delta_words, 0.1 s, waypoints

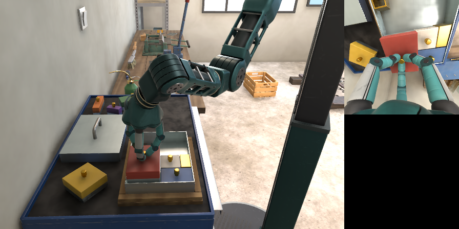R -72 418 537, -4 100 -1, 79 2 -61, 8, tips 0 -12 153, 11 6 152, -11 6 153. Base. Camera 1485, 0 49 87, 100 0 0

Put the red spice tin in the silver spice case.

R down 9 close 8t499511494i490494494m513491492 B501500500
